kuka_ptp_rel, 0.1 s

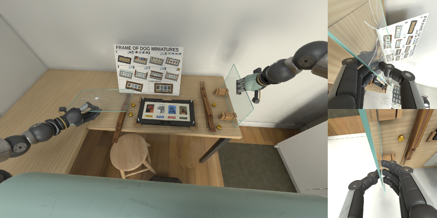R joints 107 65 -111 106 -60 -14 39, 619 -372 176, 50 0 -87, 1 100 0, 0, tips 0 -9 144, 23 5 146, 0 5 146, -23 6 146. L joints 66 97 -117 115 23 12 -120, 489 396 112, 82 -46 -35, 24 -28 93, 0, tips 0 -1 136, 23 -20 146, 0 -13 146, -23 -8 145. Torso joints 709. Base. Head 4 54. Camera 126 6 646, 58 4 -82, 7 -100 0

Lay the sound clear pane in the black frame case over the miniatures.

R: PTP_REL {A1 0.18, A2 0.02, A3 0.08, A4 0.04, A5 -0.23, A6 0.11, A7 0.06}
L: PTP_REL {A1 3.43, A2 0.84, A3 -2.53, A4 -3.36, A5 -0.70, A6 3.74, A7 1.17}
SET_torso({t1 -1.7})
